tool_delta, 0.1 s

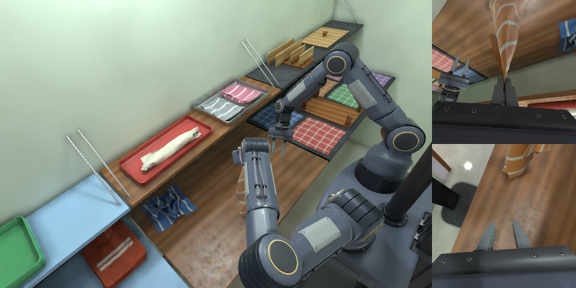R 213 846 802, -16 88 -45, -94 0 34, 32. L 48 665 609, -7 81 59, -99 0 -12, 2. Base. Camera 1013, -7 69 73, 100 10 0

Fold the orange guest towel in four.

R512508509501494497500 L530509498498501498498 B500500500
